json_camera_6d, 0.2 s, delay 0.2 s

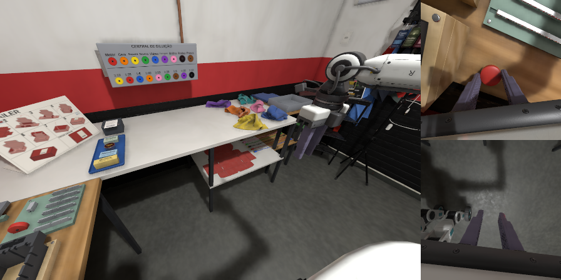R 313 43 473, 0 82 57, 93 -21 30, 35. L -771 580 48, 0 83 56, 83 31 -45, 47. Base. Head -26 34. Camera 544, 0 -83 -56
{"right": {"position": [0.313, 0.043, 0.473], "rotation": [-0.368, -0.528, 0.765, 0.930, -0.207, 0.304], "gripper": 0.035}, "left": {"position": [-0.771, 0.580, 0.048], "rotation": [0.552, -0.469, 0.690, 0.834, 0.313, -0.454], "gripper": 0.047}, "base": [0.000, 0.000, 0.000], "head": [-0.449, 0.600]}

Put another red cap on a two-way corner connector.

{"right": {"position": [0.314, 0.043, 0.473], "rotation": [-0.368, -0.529, 0.765, 0.930, -0.207, 0.304], "gripper": 0.035}, "left": {"position": [-0.709, 0.523, 0.044], "rotation": [0.552, -0.470, 0.689, 0.834, 0.313, -0.454], "gripper": 0.038}, "base": [0.000, 0.000, 0.000], "head": [-0.449, 0.600]}
